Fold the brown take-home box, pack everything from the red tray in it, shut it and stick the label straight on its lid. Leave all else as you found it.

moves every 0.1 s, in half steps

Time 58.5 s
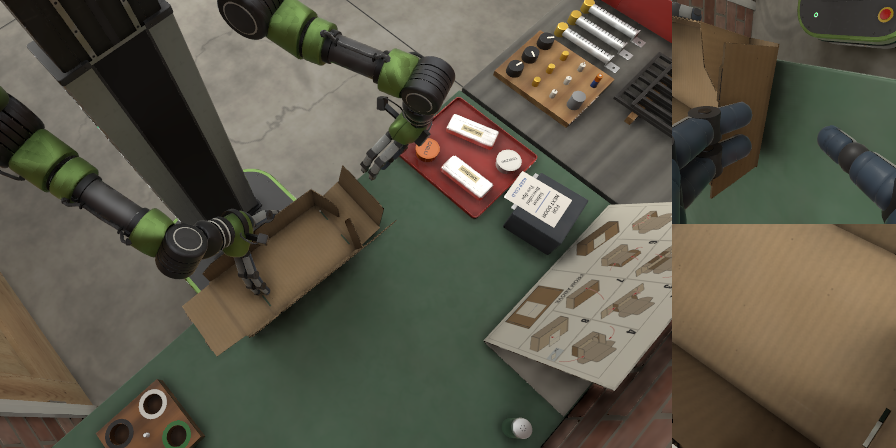C567 R458740335548588498476511403126t500414639i512584641m488588638e360655359 L514724376448578466554561558042t500531645i512471647m488471646e458658425

Rt500499500m500488506
Rm500487507
Rm500486507
hold
Rt500501501m500485508
Rm500484508 L498498500
Rt500502501m500483508 L496498500
hold
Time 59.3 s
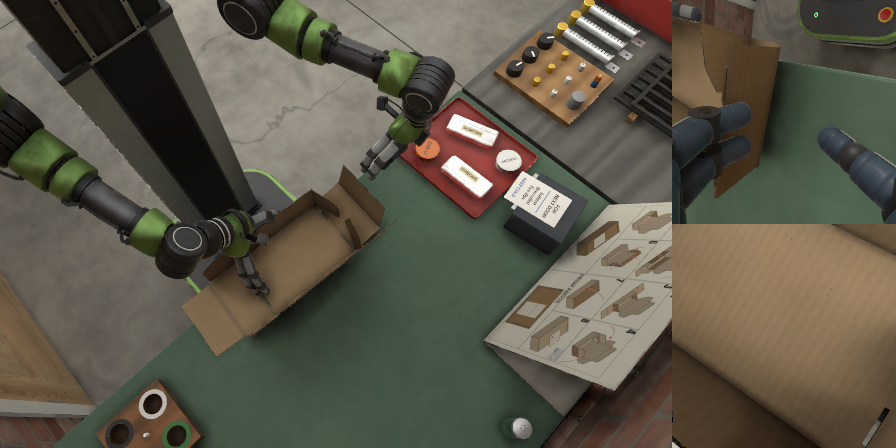C567 R458740335548588498476511403126t500414639i512584641m488588639e360655359 L514723376448578466554561558042t500531645i512471647m488471646e458658425

Rm500482508
Rm500481508
hold
Rm500480508
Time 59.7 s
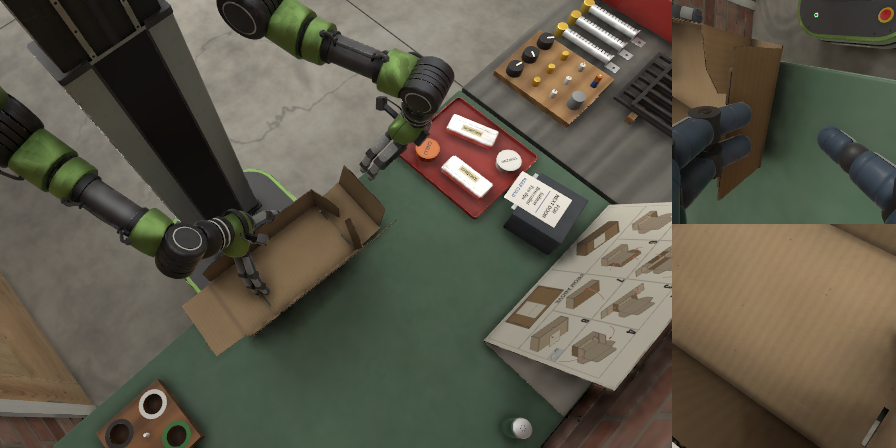C567 R458740335548588498476511403126t500415640i512584641m488587639e360655359 L514723376448578466554561558042t500531645i512471647m488471646e458658425

Rm500480508 Lt500504500i500495500m500495500
Rm500479508 L494498496498500504500t500513500i500487500m500486500
Rm500479508 L491498487495502508500t500520500i500479500m500479500
Rt500502501m500478509 L484496477493502513500t500518500i500481500m500481500
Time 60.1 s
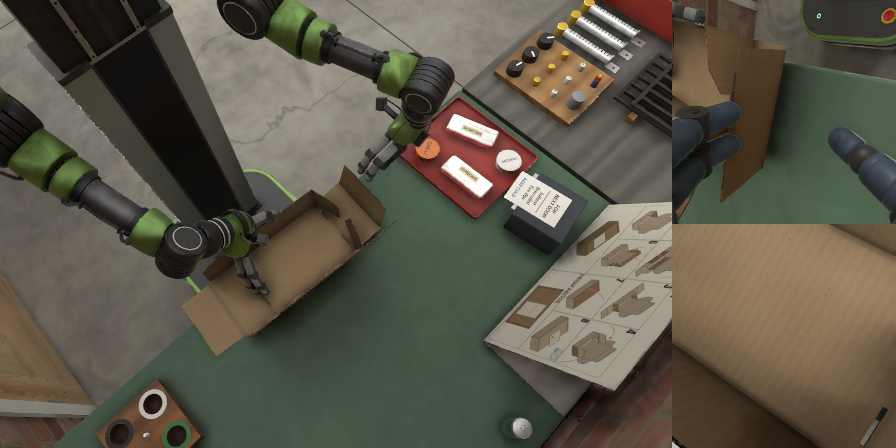C567 R458740335548588497476510403126t500415640i512584641m488586639e360655359 L513723375446577465553562557064t500542645i512460647m488460647e458658425

L479496466489502517500
Rm500478509 L477500462486502519500
L475504462487502517500
Rt500501500m500477509 L477514464491500513500
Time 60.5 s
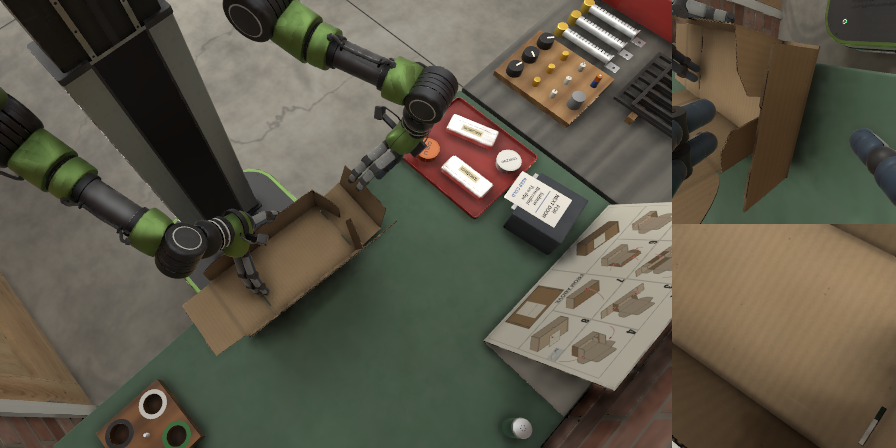C567 R458739335548588497476510403126t500415640i512584641m488586639e360655359 L509723369439569461547571552087t500552645i512448647m488449646e461658423

L477524468493500509500
L479532468
Rm500476509 L478534470496500504500
L471532465
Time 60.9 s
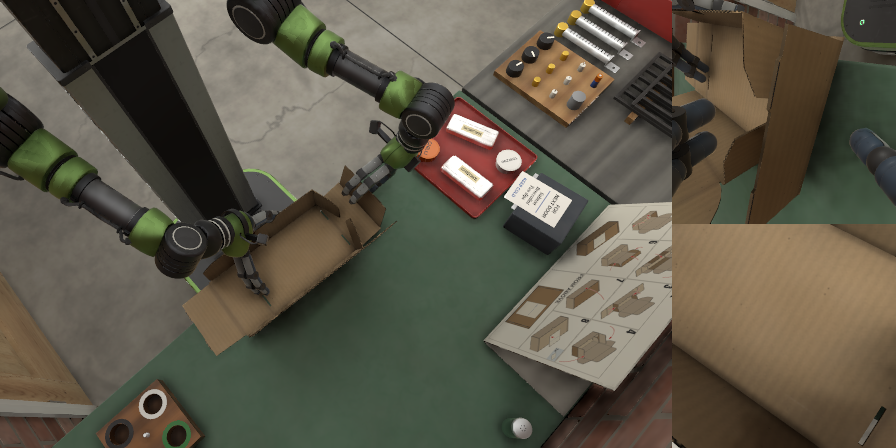C567 R458739335548588497476510403126t500416640i512584641m488586640e360655359 L506728364436565460544575550087t500553645i512448647m488448646e463658422

Rt500500501 L461526463498498502500
Rt500499500m500476509 L455510462498498502500
Rm500475510 L455492464498498504500
L460468469493498507500
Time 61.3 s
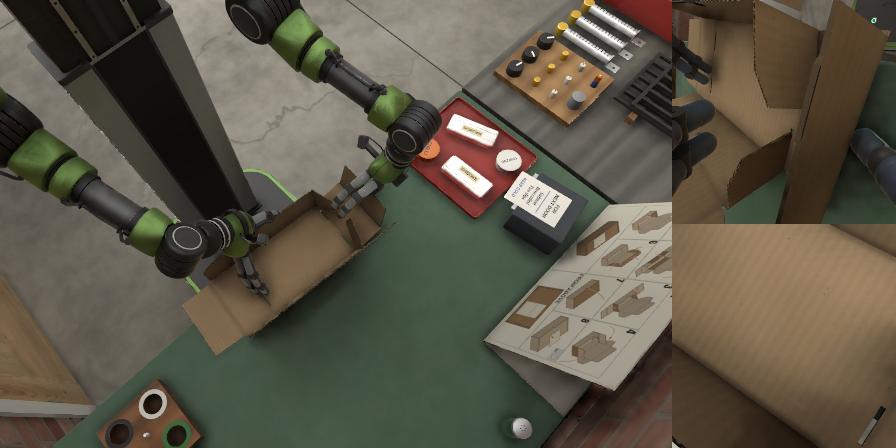C567 R458739335548588497476510403126t500414639i512584641m488585640e360655359 L499730357435563458543576549087t500553645i512448647m488448646e462658422

L464450473491498509500
Rt500502501 L464444475491498509500
Rm500475509 L462448473
L468462475
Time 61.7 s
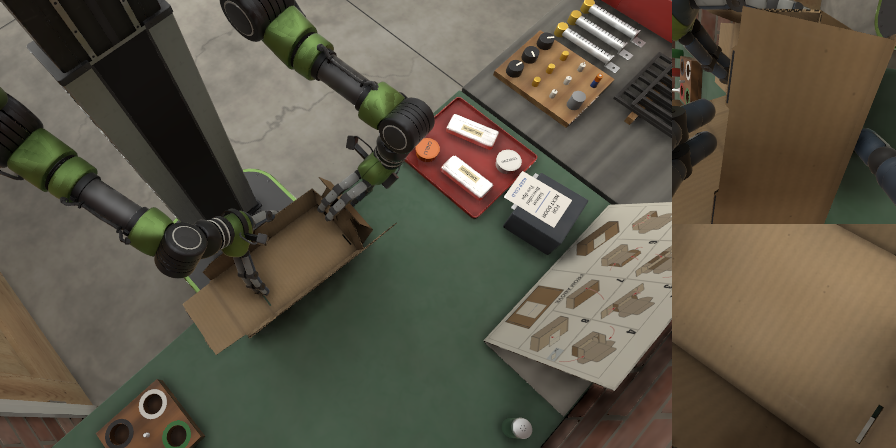C567 R458739335548588497476510403126t500415639i512584641m488584641e360655359 L493722352433559455539580546089t500554645i512448647m488448646e459658424

L477476482
L487488489
Lt500498501
hold
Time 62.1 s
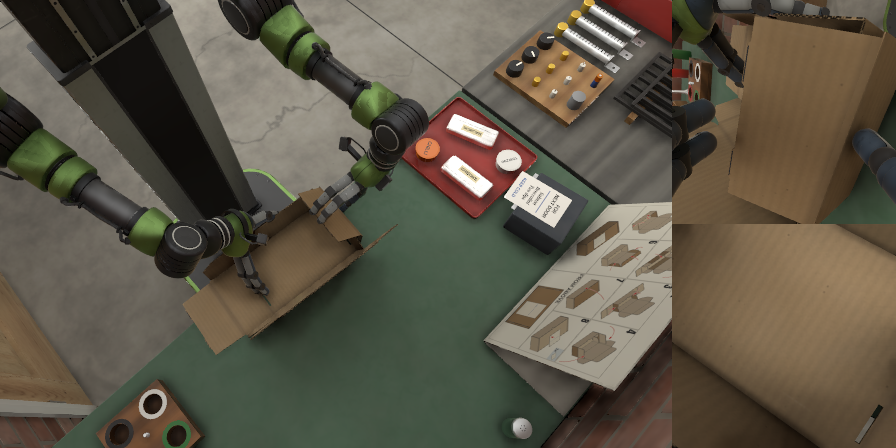C567 R458739335548588497476510404126t500415640i512584641m488584641e360655359 L490719350433558455538580546089t500554645i512448647m488448646e458658424

hold
hold
L500500502500502498500t500501500i500504500m500505500
L500502502500502496500i500512500m500513500
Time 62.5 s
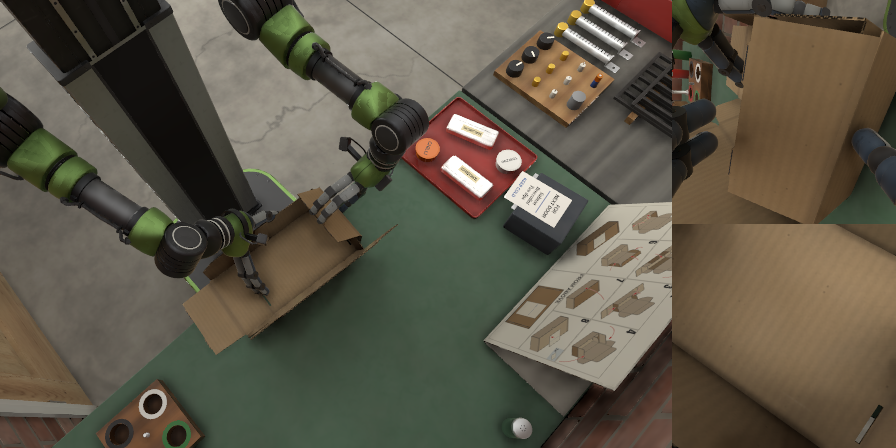C567 R458739335548588497476510404126t500415640i512584641m488584641e360655359 L490719350433559455539580546087t500555646i512450647m488450646e459658424

Rm500475509 L500506504500502494500
L502508504501502492500i500512500m500512500
L502508506501502490500i500512500m500512500
R497510508510502497500 L504508504501502488500i500507500m500506500
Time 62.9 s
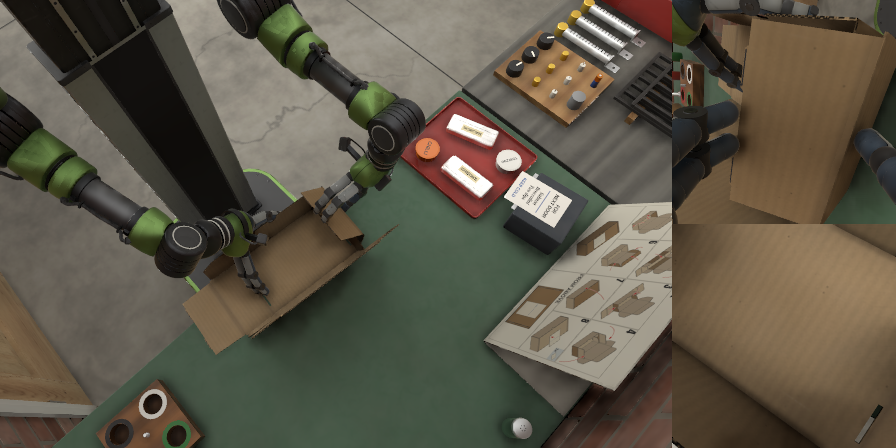C567 R458739335548588497476510404126t500415640i512584641m488584641e360655359 L491720350435562456543578546074t500556646i512465647m488465647e458658425

R499510508510504497500 L502508504501502488500t500494501i500501500m500502500
L502510504501502490500
R499510508510504499500 L502510504501502490500t500491500i500501500m500502500
R500510506510504499500 L502510506501502490500i500502499
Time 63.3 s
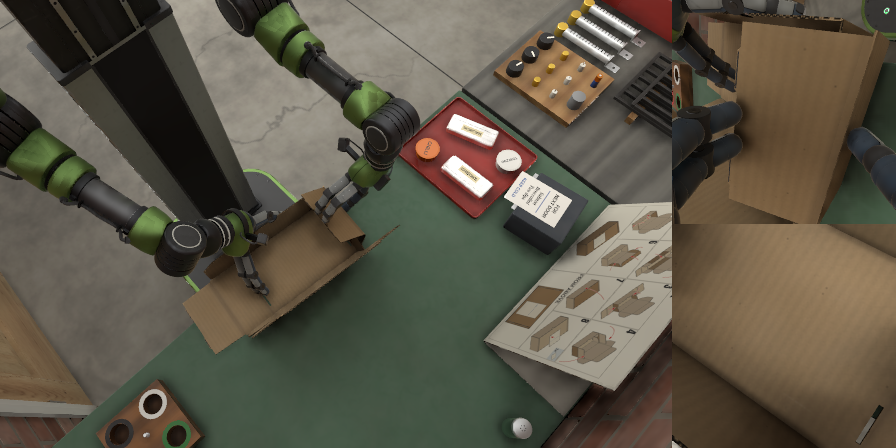C567 R458739335548587496474510404126t500415640i512584641m488584641e359655359 L491722351438566458548574546067t500550646i512465647m488465647e457658426

L502510506503502486500t500494499i500503499m500504499
R500510506510504499500 L498510504505502482500t500494499i500505499m500508498
L492510499510502473500t500493500i500505500m500510499
L486510497513502465500t500491500i500506500m500511499
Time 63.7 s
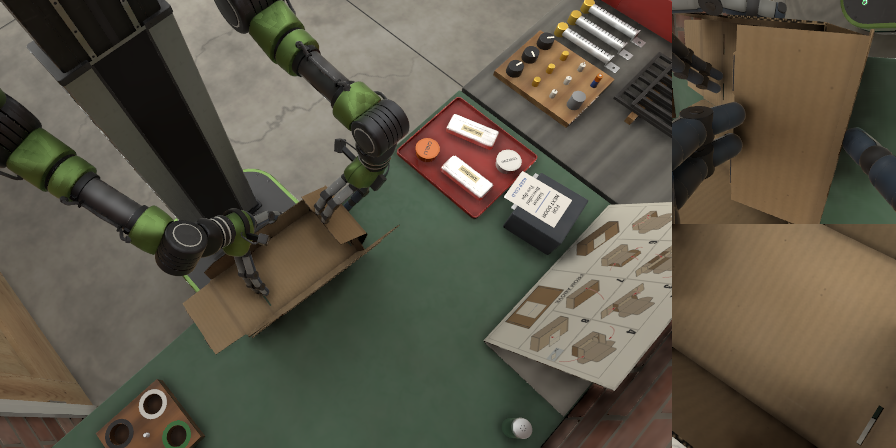C567 R458739335548588495473509404126t500415640i512584641m488584641e359655359 L491724351446575461557567548063t500546645i512467646m488465647e455658428

R497510508t500500499 L484514497515502459500t500490500i500507500m500510499
Rm500476509 L484518501516500455500t500491499i500509499m500512498
L486520503516500457500t500490499i500511498m500514497
Rt500499500 L488518503511498461500t500490498i500509498m500511498
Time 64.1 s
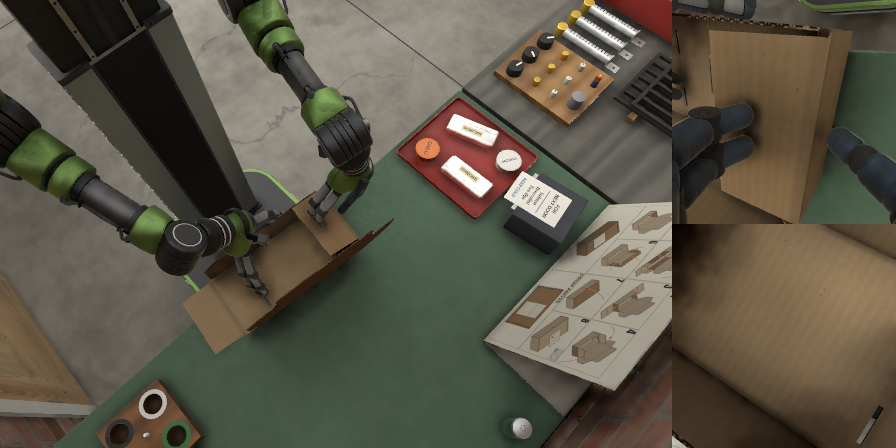C567 R458739335548588495473509404126t500415639i512584641m488584641e359655359 L489726351466588469571546553045t500536645i512472646m488475645e453657433

L492516501508498471500t500490499i500509499
Lt500490498i500509499m500506499
L498510504503500492500t500504502i500497502m500493502
R502500500500500500500 L502500500500500502500t500502502i500496502m500491502
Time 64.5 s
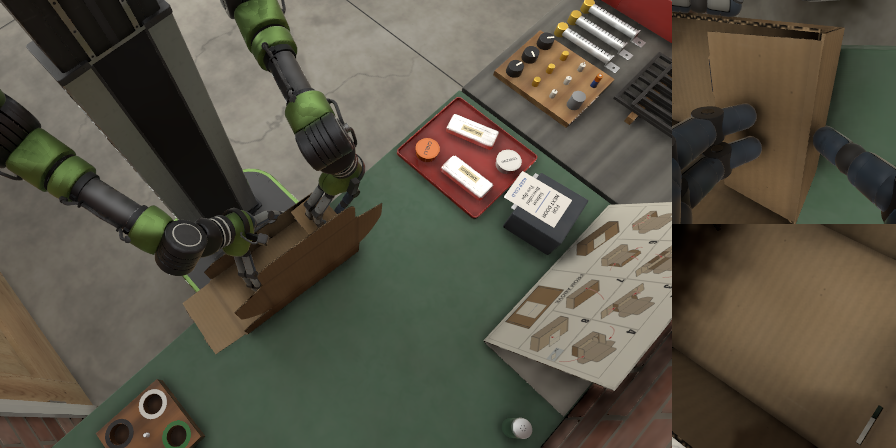C567 R458739335548588495473509404126t500414639i512584641m488583641e359655359 L488727351475592470575538554038t500530644i512474645m488476646e453657435

Rm500477508 Lt500503502i500495502m500489502
Lm500496501
R500502502m500485505
Rt500501501m500489504 Lm500502500
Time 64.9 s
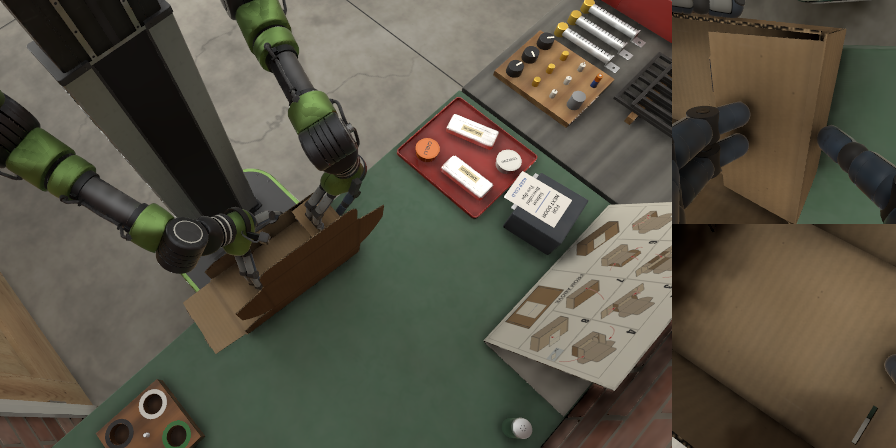C567 R459739334548588493473507404126t500414639i512584641m488574645e359655359 L489727351473592470574540554044t500531646i512470647m488470647e453657435

R498504504508500499500m500492503 L500502502
R495510508514502497500m500494502 L500506502500500496500
R493516511520502496500m500496501 L500510502500500494500
Rm500497501 Li500501500
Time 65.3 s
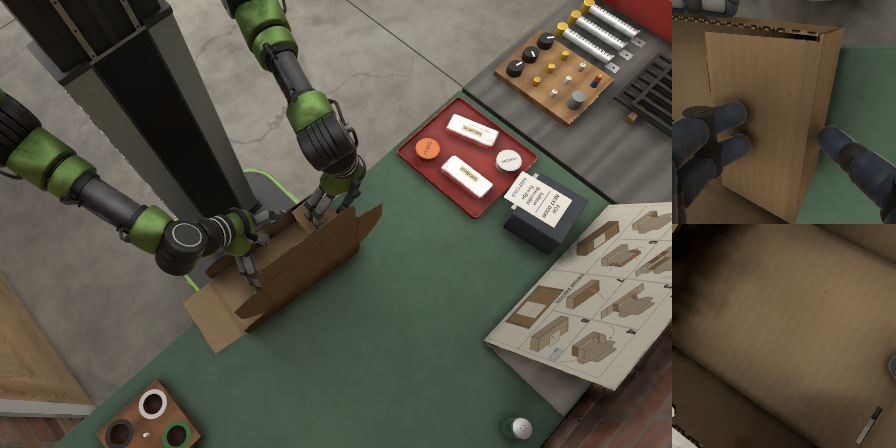C567 R459738335549587496473511404126t500415640i512584641m488577644e359655359 L489727351475592470575538554045t500531646i512467647m488471647e453657435

Rt500501500m500498501 Li500503500
Rm500497502 Li500504500
Rm500498501 Li500505500
R490518505514504499500t500499500m500499501 Li500506500
Rm500500501 Li500507499
Rm500501501 Li500508499
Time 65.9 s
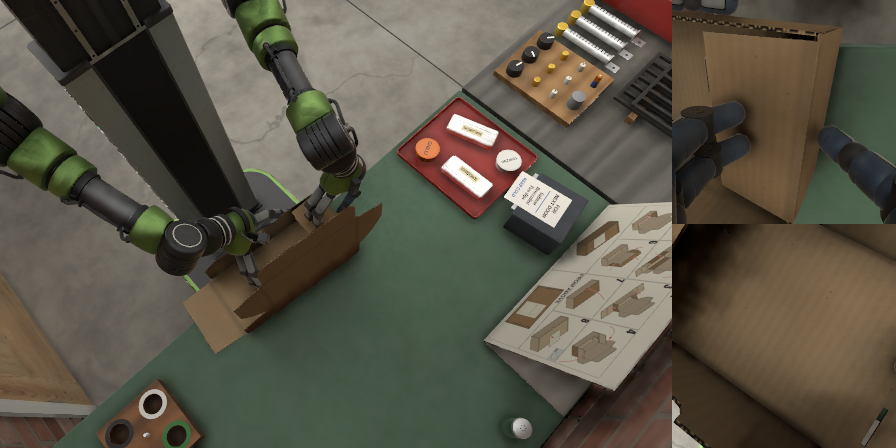C567 R459739336549587496473511404126t500415640i512584641m488579643e360655359 L489728351475592470575538554045t500531646i512467647m488471647e453657435

R490518503m500501500 Li500509499m500501499
Rm500502499 L500512504502500496500
Rm500503498 L501520508503502490500i500510499
Rm500504498 L503530516503500484500i500511499
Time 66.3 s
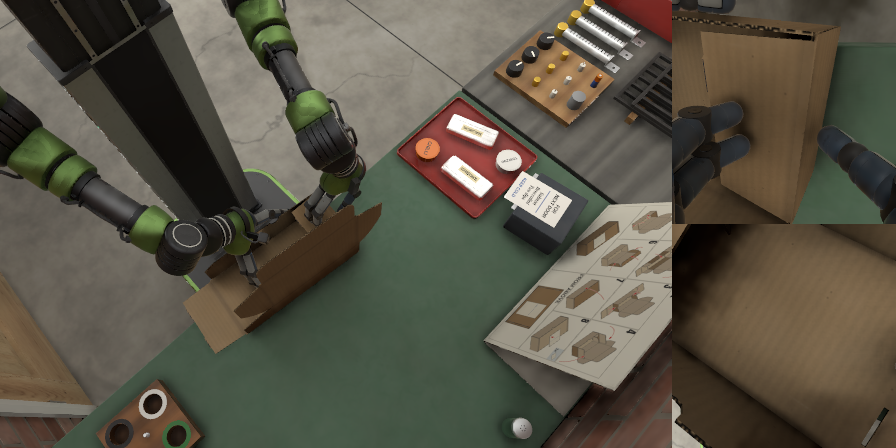C567 R459739336549587497473511404126t500415640i512584641m488580643e360655359 L489728351476592470576537554046t500531646i512465647m488470646e453657435

L504542526506500478500i500513499
Rm500505498 L503550532506498478500i500517499
Rm500505498 L503554534508500479500i500521499m500506500
Rm500505498 Li500527499m500510500
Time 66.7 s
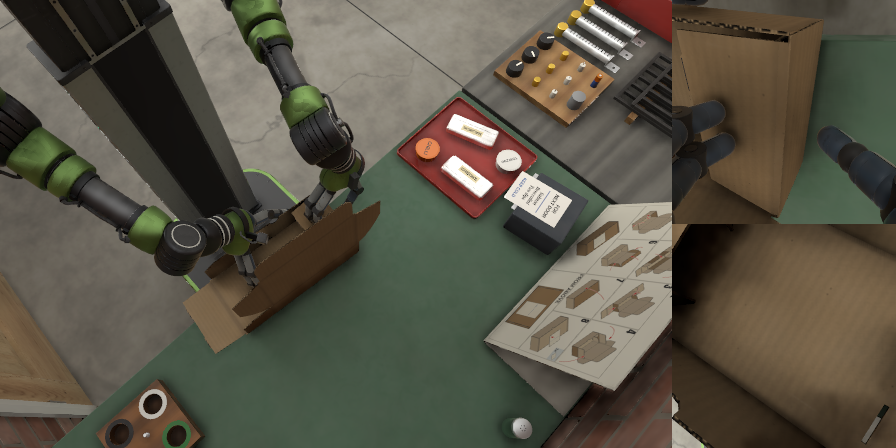C567 R459739336549587497473512404126t500415640i512584641m488582641e360655359 L491729353484593466577533554057t500531646i512454646m488459647e452656438

Rm500504498 L496552528i500532498m500515500
Rm500505498 Li500537497m500519499
Li500541496m500522498
R502502498500500500500 L502502498500500500500i500545495m500525498
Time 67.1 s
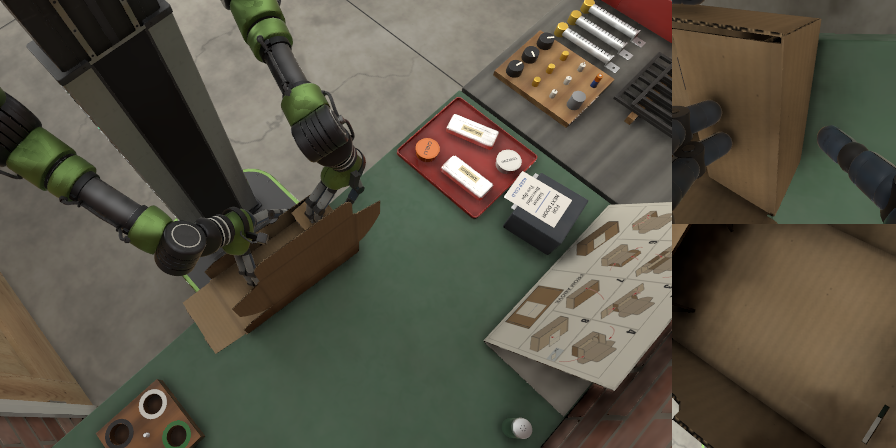C567 R459739336549587497473512404126t500415640i512584641m488582642e360655359 L491729353483592465577535554058t500531646i512453646m488459647e451656439

Rm500505497 Li500548493m500527497
L504502498i500549491m500526496
Rm500507496 Li500544488m500520495
R502500498 Li500540487m500513496
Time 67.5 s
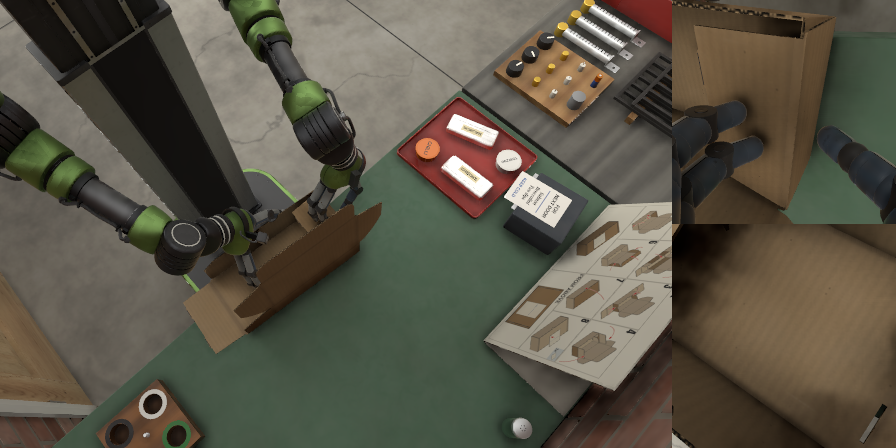C567 R459739336549587496474511404126t500415640i512584641m488582642e359655359 L491727352481591463576538553039t500531646i512468648m488481645e450657439

Rm500508496 Lm500507498
Li500537486m500502499
Rm500509495 Lm500499500
L505520506i500536486m500496501
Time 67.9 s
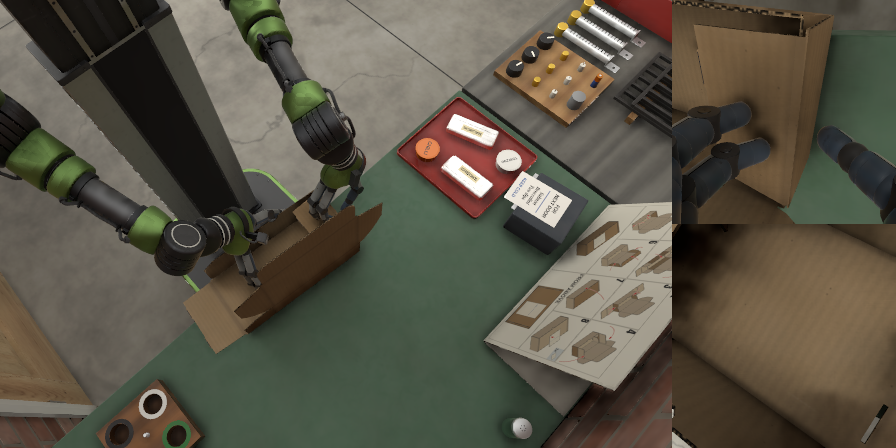C567 R459739336550587497474511404126t500415640i512584641m488582642e359655359 L491727352481591463576537553036t500531646i512471647m488484644e450656439

Rm500509495 Lm500490502
Li500535486m500489503
Rt500501499m500510494 L505520506506500495500m500491502
R502504498 L506520504508502497500
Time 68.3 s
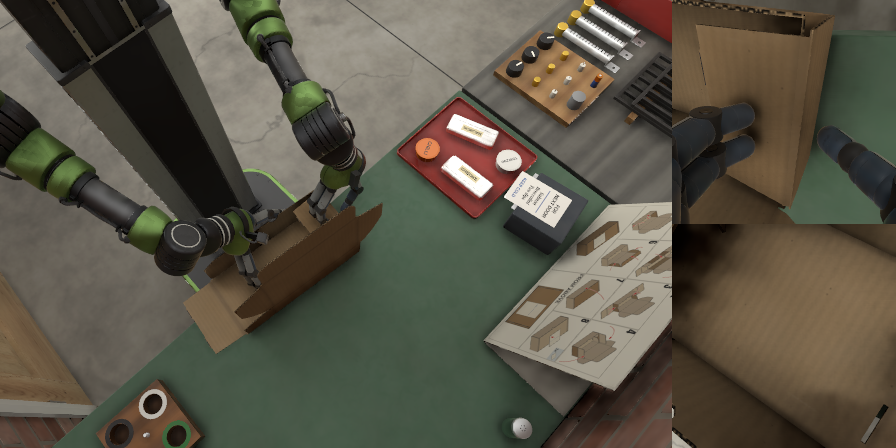C567 R459739336550587497474512404126t500415640i512584641m488582641e360655359 L491727352481591464576537554040t500531646i512475645m488473647e451656439

R502506498 L504520502512504497500m500497500
R502508498m500506496 L500518498516506499500i500524491
R502506500t500499500m500498501 L498518496516506499500i500519494
Rm500494504 L496516498512504501500t500498500i500510499
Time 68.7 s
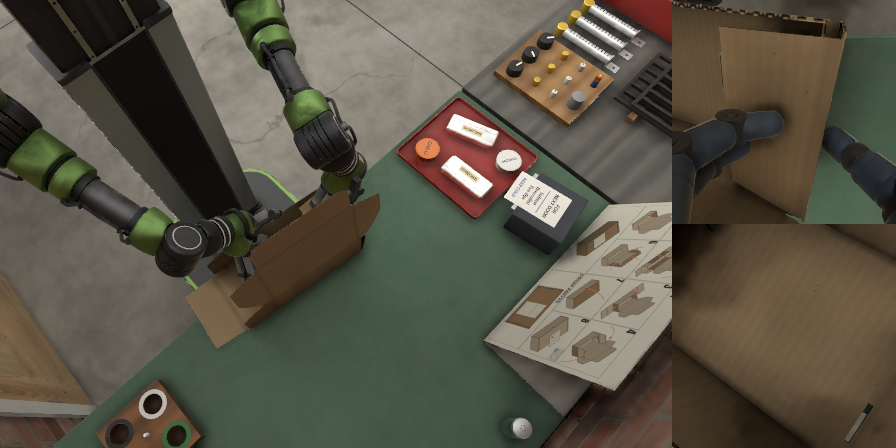C567 R459740335549587497473512404126t500415639i512584641m488591636e360655359 L491727351479594471577534554035t500533646i512491638m488471647e453657436

Rt500500501m500493504 L498514500i500506502
Rm500492505 L498514500504502500500i500502504
Rm500491505 L500514500t500495499i500498505
Rt500501501m500490506 L498514500i500494506
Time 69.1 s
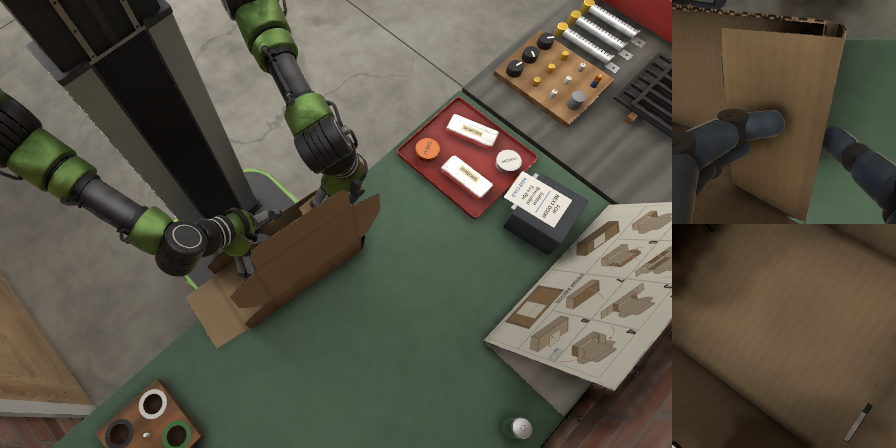C567 R459740335549587496473511404126t500414639i512584641m488589638e360655359 L491727351478594474577533554035t500533646i512491639m488471647e454657434

Rm500489506 L498512500t500494499i500490508
Rm500489506 L498512500t500494499i500487508
Rm500488506 Lt500494499i500483509
Rm500488506 Lt500494499i500478509
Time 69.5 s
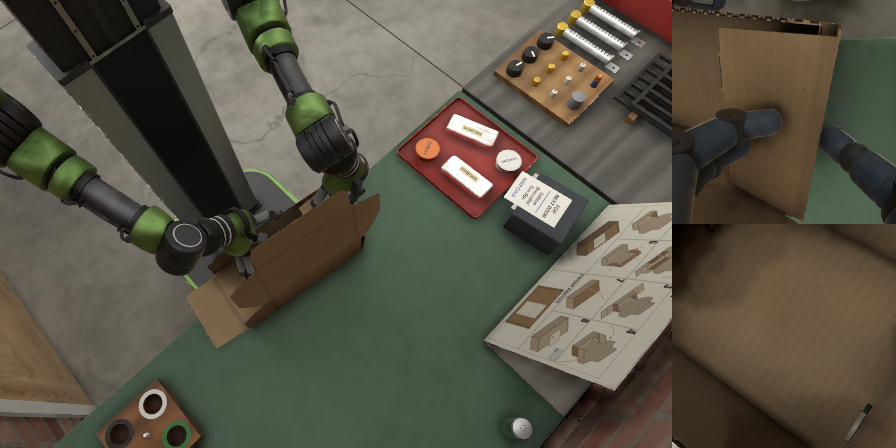C567 R459740335549587496473510404126t500415640i512584641m488587639e359655359 L491727352478594474577533554034t500531646i512490641m488471647e454657434

Rm500488506 Li500474509
Rm500487506 Lt500495499i500472509
Rt500501500 Li500477505
Rm500487506 Li500487501
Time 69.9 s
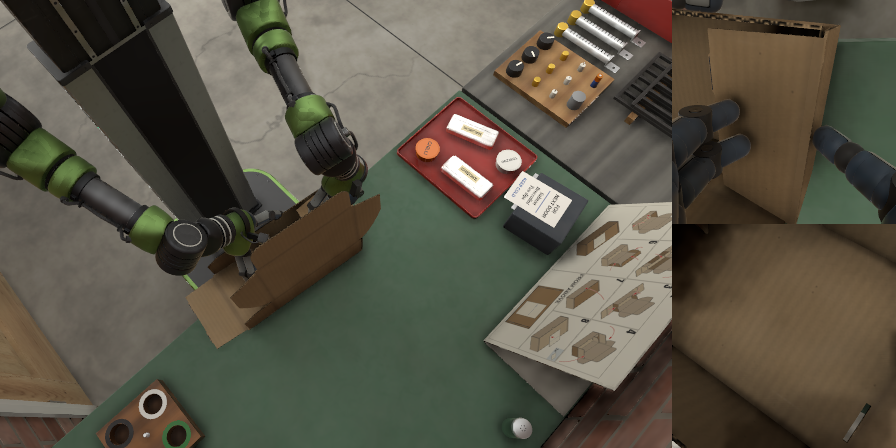C567 R459739335549587495473510404126t500415640i512584641m488586640e359655359 L491728351478594474577533554044t500527645i512461650m488471647e454657434

Rm500487506 Li500498500
Rm500487506 Lt500499500i500509498
Rm500486506 Lt500500501i500512497
hold
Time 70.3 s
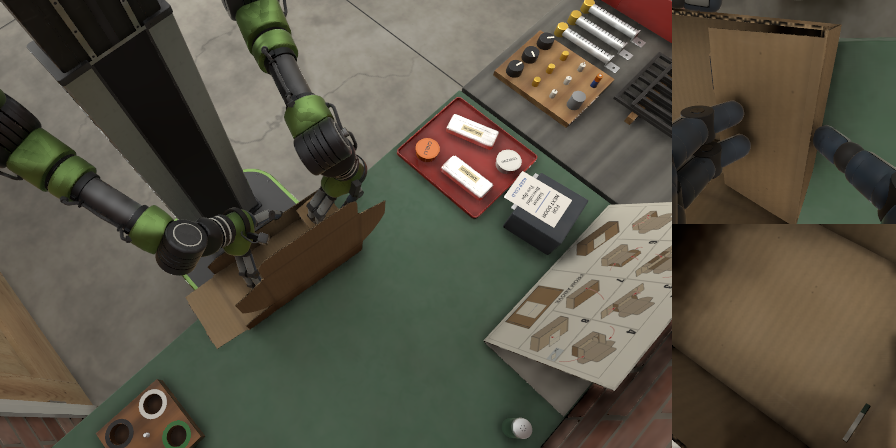C567 R459739335549587495473510404126t500415640i512584641m488585640e359655359 L491728351479594474578532554042t500528645i512467648m488471646e454657434

Rm500486506 L500502502t500501500i500506498
R500506502m500486506 L502508506498500500500t500501500i500504499
L503516514496502498500t500501500
R500508504 L506528525497502492500t500501500i500503500
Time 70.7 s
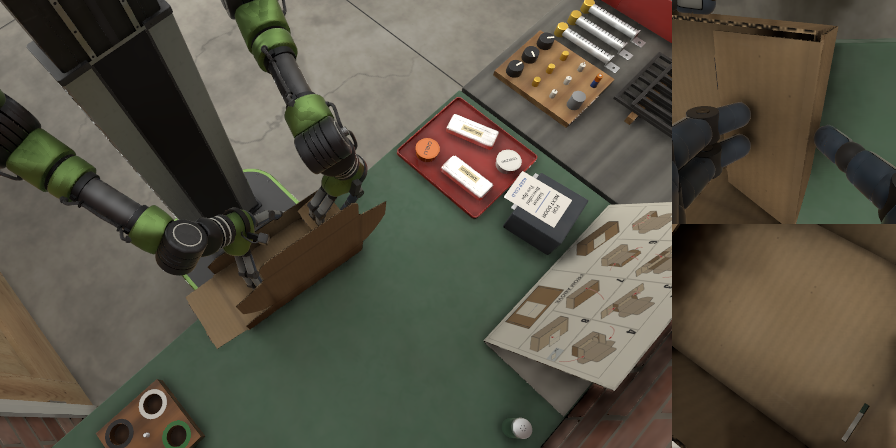C567 R459739335549587495473510404126t500415639i512584641m488584640e359655359 L491730352479594473578533553041t500529645i512470646m488471646e453657435

L509534531497502486500t500501500
Rm500486506 L509532531499500484500t500501500
L508524525499500486500t500501500
R502508502 L505516516
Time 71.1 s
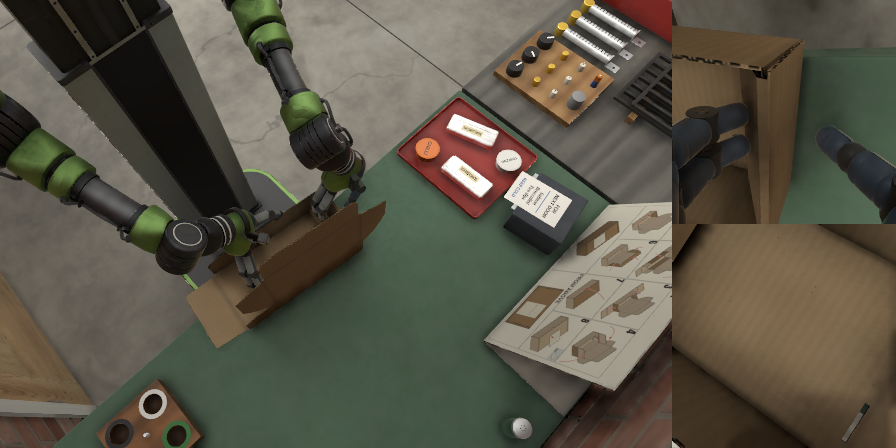C567 R459740335549587495473509404126t500415639i512584641m488584640e359655359 L492734357487595472580527553042t500530645i512470647m488471646e451656439

Li500504499
Rt500500501
hold
Rm500485507
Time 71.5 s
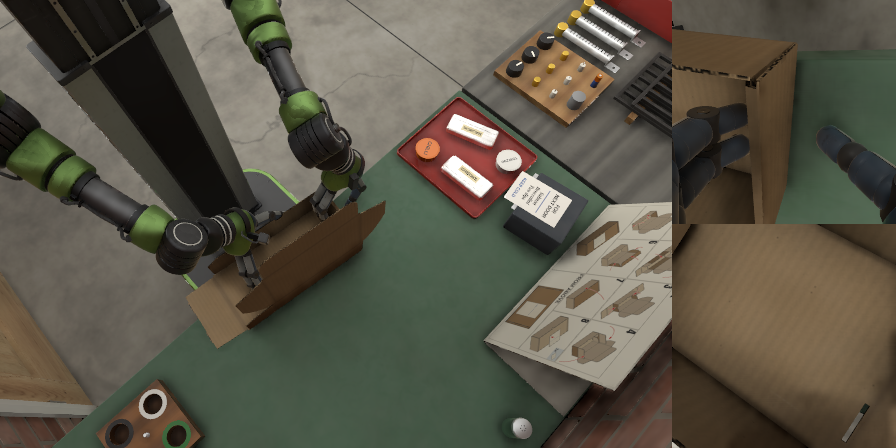C567 R459740335549587494473509404126t500414640i512584641m488584640e359655359 L493735357488595472581526553042t500530645i512471646m488471646e451656440

hold
Li500503500
Rt500501500 Lt500496500i500501500m500504500
L498504498502500498500t500495500i500500501m500505500
Rt500501500 L492508495502500496500t500495500
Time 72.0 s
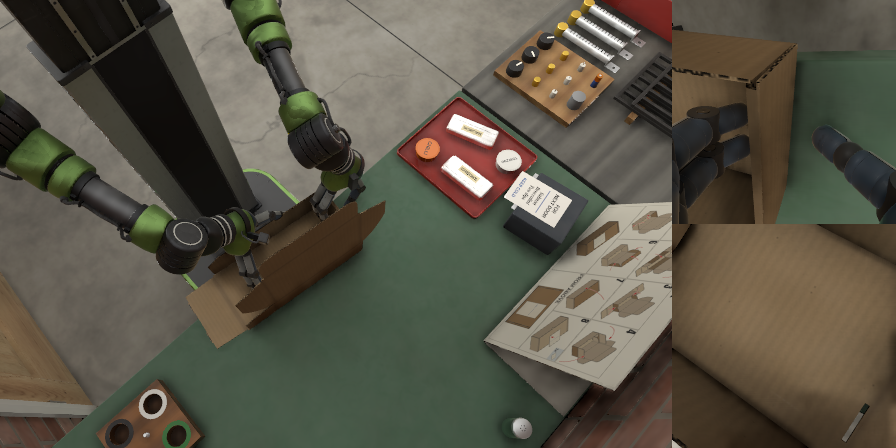C567 R459740335549587494472509404126t500415640i512584641m488584641e359655359 L492735357488595473581525553038t500526645i512470647m488473647e451656440

Rt500501500 L487514493502498494500t500495500m500499500
L483518491503498492500t500495500m500499500
L485518491t500495500i500500499
L489514493500500494500t500495500
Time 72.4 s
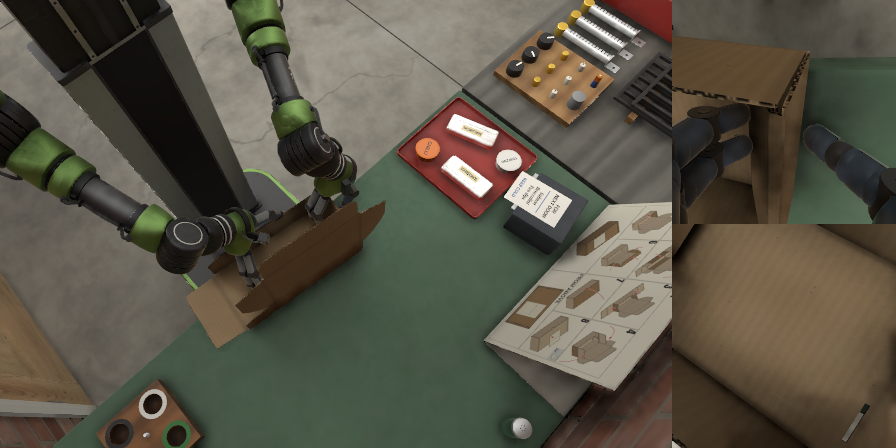C567 R459740335549587494472509404126t500415640i512584641m488584641e359655359 L490738356492596474581522554032t500521645i512470647m488472647e453656439

L498510498t500495500
L504506502500500498500t500495500
L506504504t500491497i500508499m500508499
Rm500484506 Lt500483492i500517496m500516495
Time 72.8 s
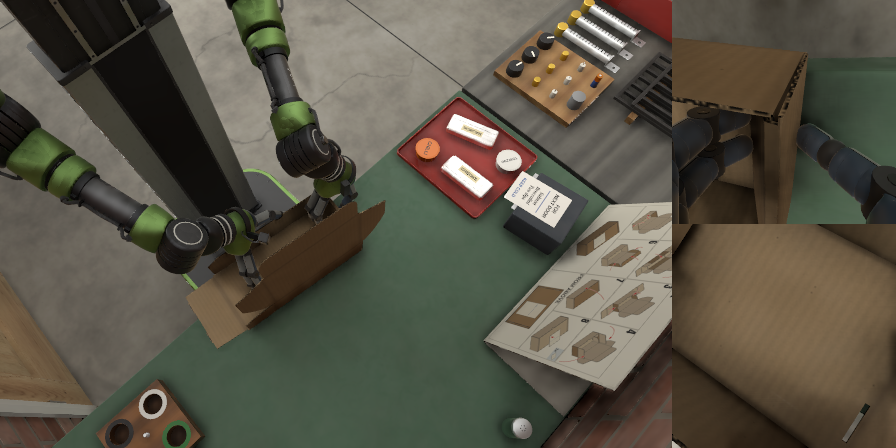C567 R459740335549587494472509404126t500415640i512584641m488584641e359655359 L490739356493596474581520554024t500515645i512473646m488475646e453657439

L502502502t500477487i500523493m500523492
Lt500480489i500517495m500517494
Lt500479490i500515495m500516495
L500500500498500502500
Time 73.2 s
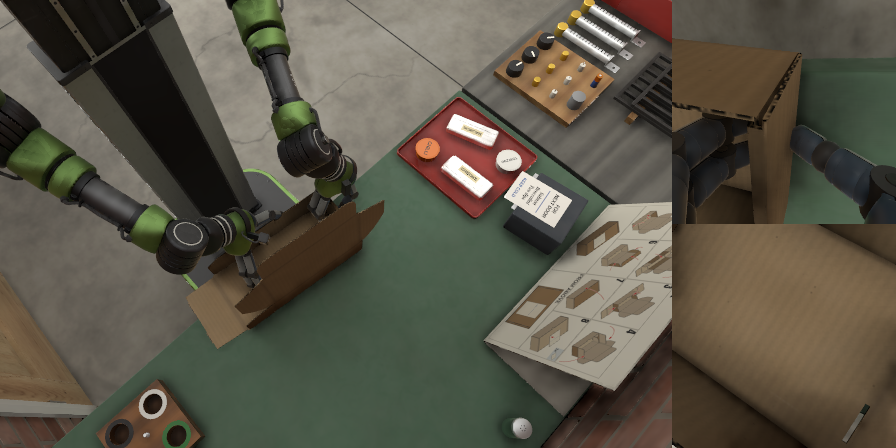C567 R459740335549587494473509404126t500415639i512584641m488584640e359655359 L491739357493596474581520554011t500511642i512481644m488483644e453656439

L500500500496502506500
L502502500493502509500i500512496
Rm500483507 L502502500491502513500t500480490i500512497m500513496
L502502500489502515500t500480490
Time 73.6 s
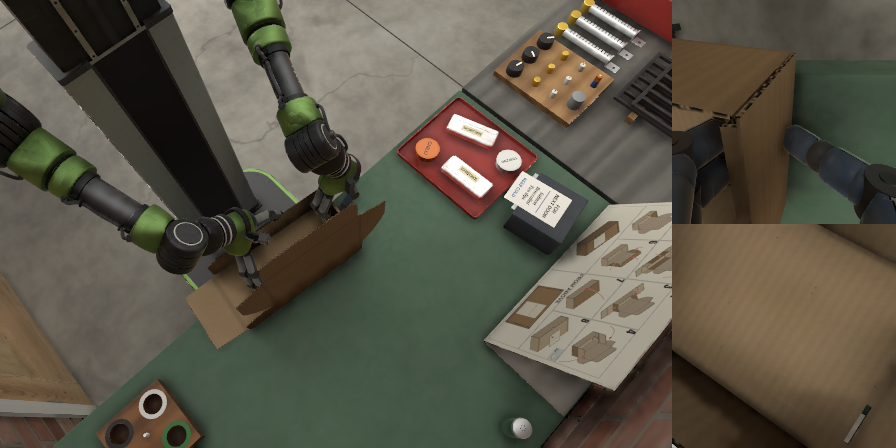C567 R459740335549587494473509404126t500415639i512584641m488584640e359655359 L491740357488595471581527553001t500506641i512487643m488488643e452656440

L500500498491504513500m500511497
L500500498491502509500i500510496m500513495
L498500498496502506500i500512496m500514495
Lt500483491
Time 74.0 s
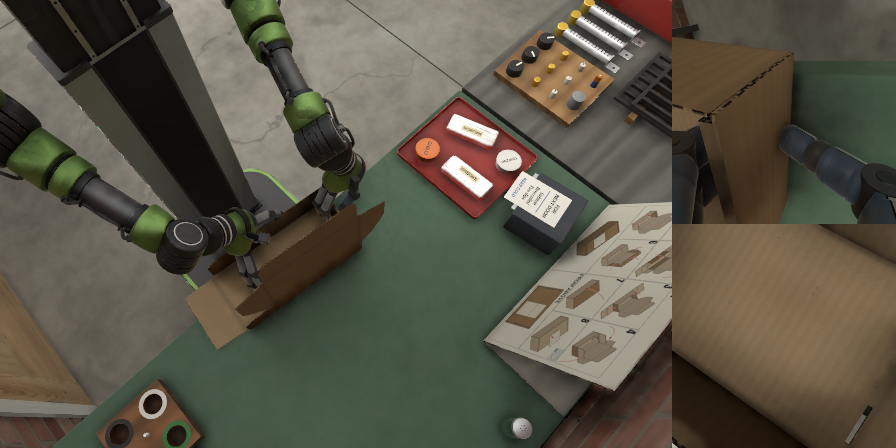C567 R459740335549587494473509404126t500415639i512584641m488584640e359655359 L491740357483593467580533551001t500505641i512487644m488487644e450656440

Rm500483507
Rm500483508 Li500512495m500514494
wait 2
R500508502 L498500498500500500500
L496500496502500498500
Rt500500501 L496500496504498494500
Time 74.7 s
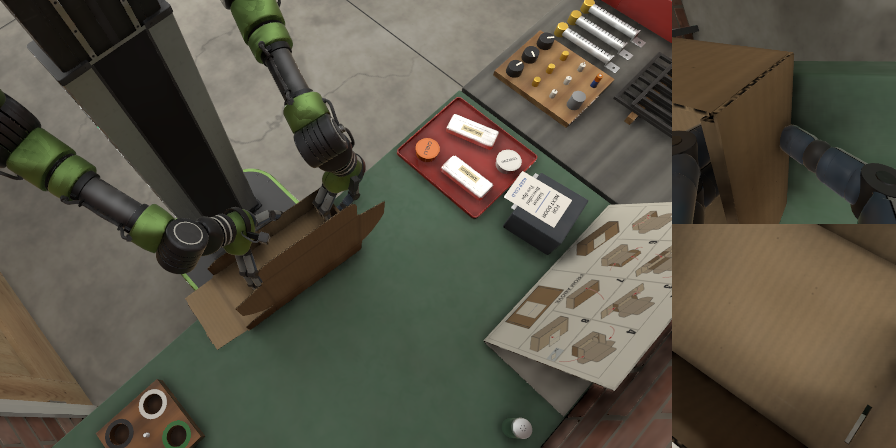C567 R459740335549587494473509404126t500415639i512584641m488584641e359655359 L491740357483593468580532551001t500505641i512487644m488487644e450656440

L494500496505498490500
L492500495507496489500
Rt500501500 L492500495507496489500
R500506504m500483507 L492500495507496491500
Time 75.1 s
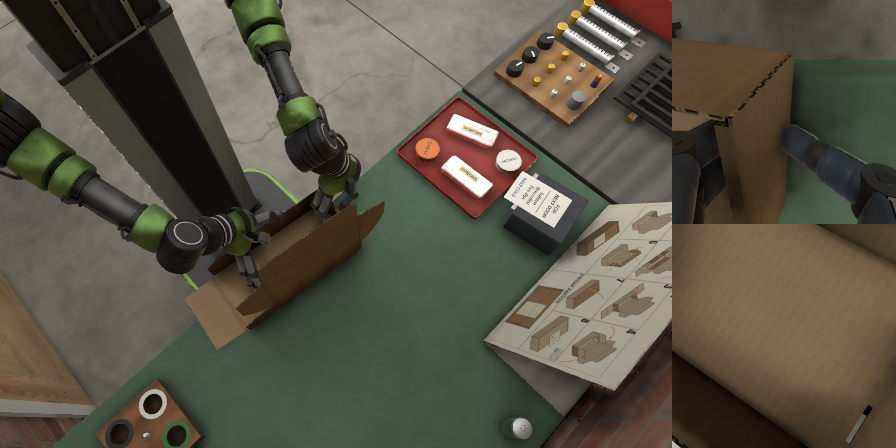C567 R459740335548587494473508404126t500415640i512584641m488584641e359655359 L491740357490595471581525554001t500506642i512488644m488488644e452656440

R500502506508498499500 L492500495507498491500
R499484512510498499500
R497462514512498499500m500483506
R499432512510502501500
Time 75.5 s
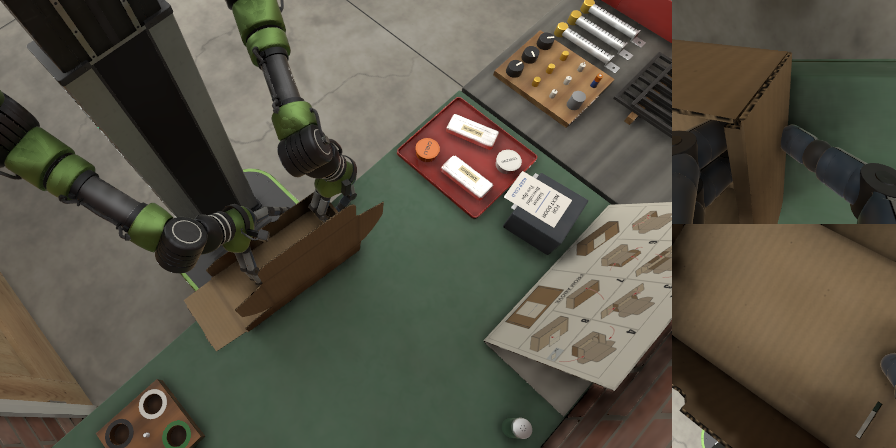C567 R459736337548588498473512404126t500415640i512584641m488570647e358655359 L490740357493596474581521555001t500505642i512487644m488488644e453657439

R502412504506508502500m500506498
R510414495501526508500m500514495 Lt500482491i500513495m500515494
R519428484499544514500m500514494
R530452472495564518500m500509496
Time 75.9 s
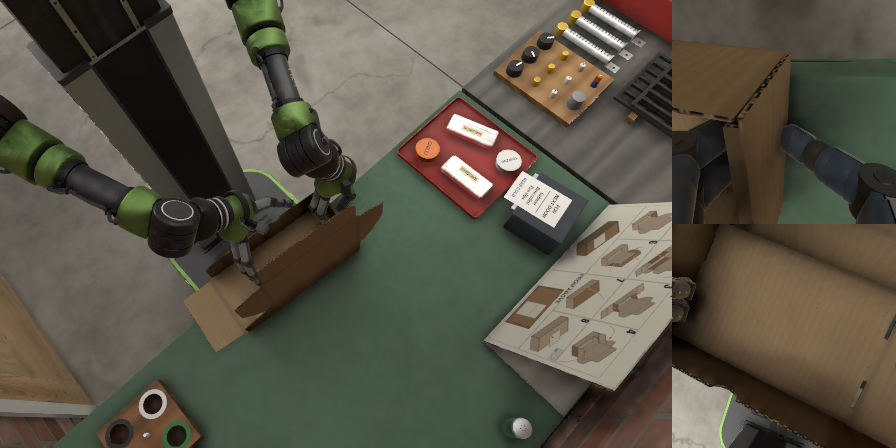C567 R461723335542590491458510410126t500415640i512584641m488581642e354654360 L490740357493596474581521555001t500505642i512487644m488487645e453656439

R539466465493576517500 Li500514494m500516493
R553480468489574513500m500502499
R566488477489564507500
R585500493492546503500
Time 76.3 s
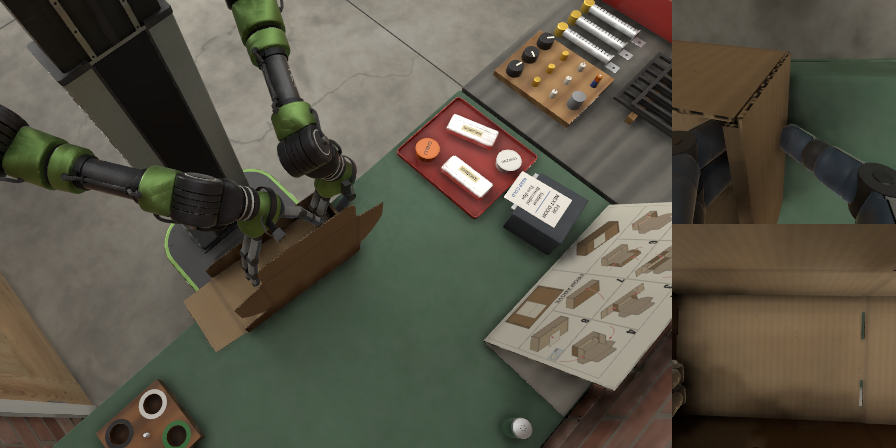C567 R469720329527592471425501434126t500415640i512584641m488584641e357655354 L490740357493596474581521555001t500505642i512487644m488487645e453656439

R592508504494528500500
R581514511
R557514513
R531510511
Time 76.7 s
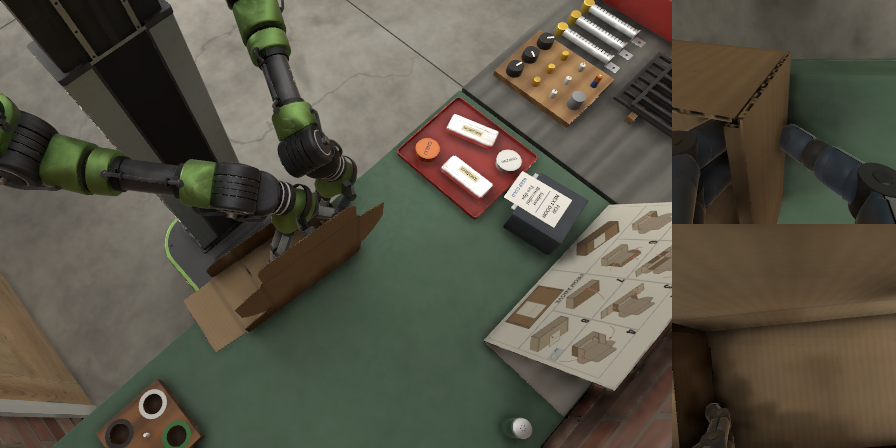C567 R482722331524591467420500441126t500415640i512584641m488584641e369657350 L491740357493596474581521555001t500505642i512487644m488487645e453656439

R512504505
hold
Li500515494m500517493
hold
hold
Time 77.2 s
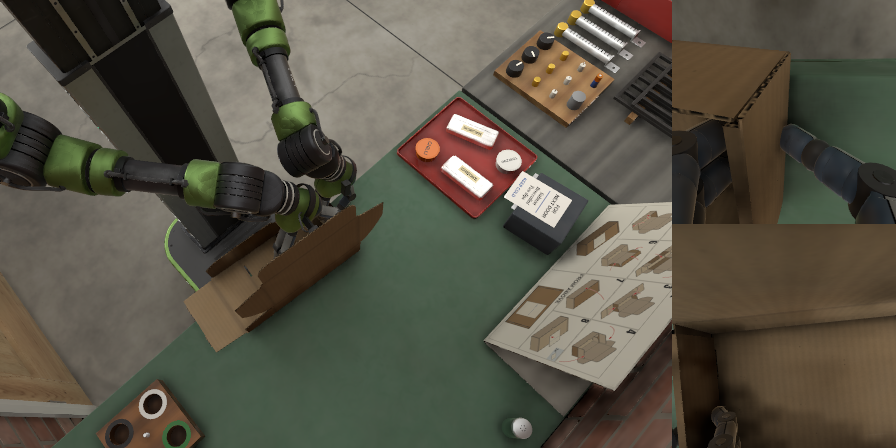C567 R483723331524591467420500440126t500415640i512584641m488584641e371657349 L490740357493596474581521555001t500505642i512487644m488487645e453656439

R496506500
R492514497
R490524495500498500500
R489530493
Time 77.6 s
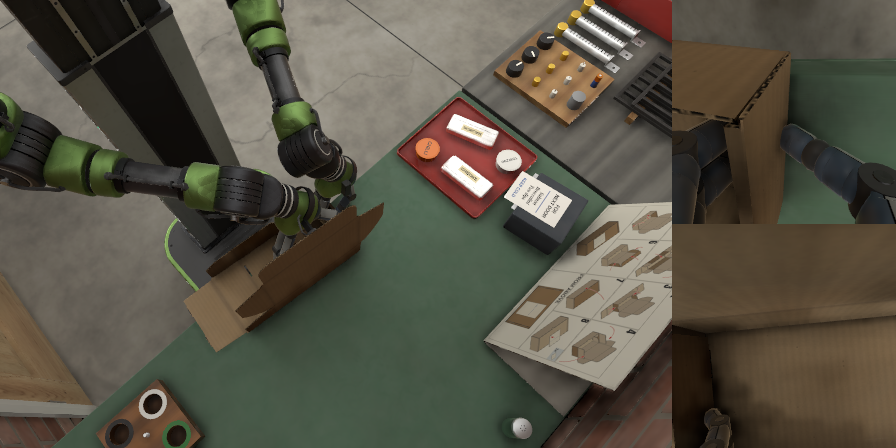C567 R482725330524591467420500440126t500415640i512584641m488584641e371657349 L490740357493596474581521555001t500505643i512487644m488488645e453656439

R491528493
R492522495
hold
R494514500
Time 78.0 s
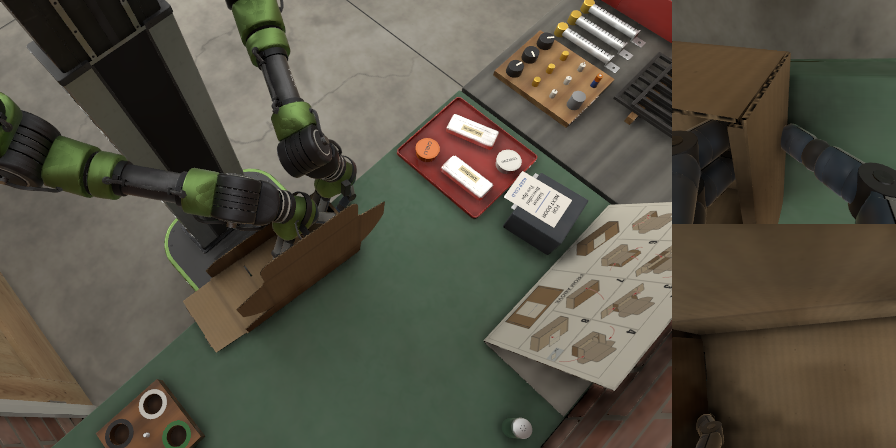C567 R482727329527591469420503440126t500411637i512584641m488584641e370657350 L490740357493596474581521555001t500505643i512487645m488488645e453656439

Rt500505503
hold
Rt500507504
hold
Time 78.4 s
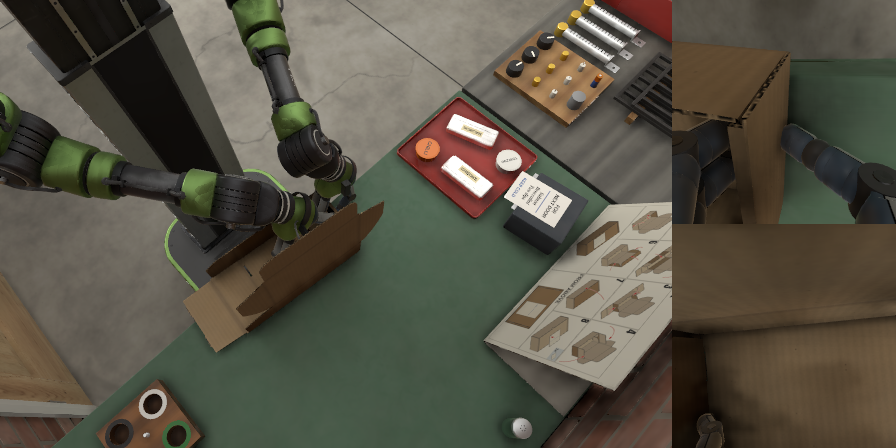C567 R482728330527591469420503440126t500411637i512584641m488584641e370657350 L490740357493596474581521555001t500505643i512487645m488488645e453656439

R494514500t500508505
R492518497t500508505 Lt500482491i500515493m500517492
R490524495t500509505
R488530495
